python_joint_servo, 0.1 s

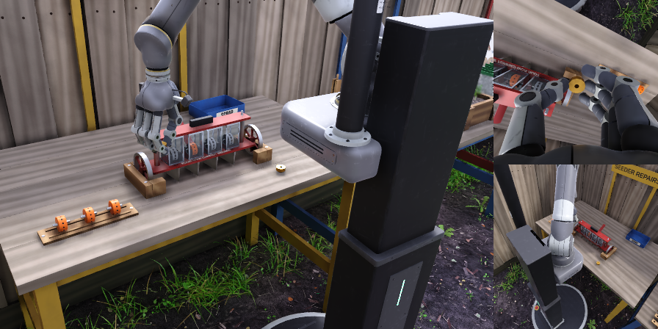R joints -44 33 3 111 -13 41 -76, 410 364 191, 0 0 -100, -41 91 0, 25, tips 0 -24 176, 30 18 177, 0 25 179, -30 18 177. Torso joints 899. Base. Camera -634 756 719, 74 -48 -47, -52 -85 4
arm.servo_j([-0.765, 0.582, 0.048, 1.946, -0.228, 0.712, -1.333])
arm.gripper.move(0.025)
arm.move_thumb(0.000, -0.024, 0.176)
arm.move_index(0.030, 0.018, 0.177)
arm.move_middle(0.000, 0.025, 0.179)
arm.move_ring(-0.030, 0.018, 0.177)
torso.move(0.899)
base.move(0.000, 0.000, 0.000)

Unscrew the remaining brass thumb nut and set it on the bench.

arm.servo_j([-0.886, 0.622, -0.046, 1.981, -0.107, 0.623, -0.962])
arm.gripper.move(0.010)
arm.move_thumb(0.000, -0.019, 0.175)
arm.move_middle(0.000, 0.018, 0.177)
